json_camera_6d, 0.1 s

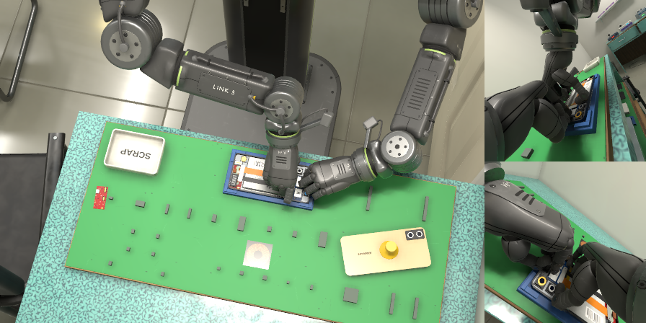R 99 44 1503, 17 36 92, -18 93 -33, 22, tips 13 15 91, 13 63 92, 5 37 62, -8 34 55, -18 33 50. L 123 40 1496, -48 34 81, 84 -9 54, 0, tips 17 -37 67, 14 -43 105, 5 -36 63, -8 -34 55, -19 -33 50. Base. Camera 1462, -3 -33 -94
{"right": {"position": [0.099, 0.044, 1.503], "rotation": [0.968, 0.114, -0.222, -0.185, 0.927, -0.328], "gripper": 0.022, "thumb": [0.013, 0.015, 0.091], "index": [0.013, 0.063, 0.092], "middle": [0.005, 0.037, 0.062], "ring": [-0.008, 0.034, 0.055], "little": [-0.018, 0.033, 0.050]}, "left": {"position": [0.123, 0.040, 1.496], "rotation": [-0.259, -0.935, 0.243, 0.836, -0.091, 0.540], "gripper": 0.000, "thumb": [0.017, -0.037, 0.067], "index": [0.014, -0.043, 0.105], "middle": [0.005, -0.036, 0.063], "ring": [-0.008, -0.034, 0.055], "little": [-0.019, -0.033, 0.050]}, "base": [0.000, 0.000, 0.000]}

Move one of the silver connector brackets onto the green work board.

{"right": {"position": [0.100, 0.046, 1.506], "rotation": [0.970, 0.118, -0.214, -0.185, 0.927, -0.326], "gripper": 0.022, "thumb": [0.013, 0.016, 0.091], "index": [0.013, 0.063, 0.092], "middle": [0.005, 0.037, 0.062], "ring": [-0.008, 0.034, 0.055], "little": [-0.017, 0.033, 0.050]}, "left": {"position": [0.123, 0.042, 1.501], "rotation": [-0.261, -0.935, 0.242, 0.839, -0.095, 0.537], "gripper": 0.000, "thumb": [0.018, -0.037, 0.067], "index": [0.014, -0.045, 0.105], "middle": [0.005, -0.036, 0.063], "ring": [-0.008, -0.034, 0.055], "little": [-0.019, -0.032, 0.051]}, "base": [0.000, 0.000, 0.000]}
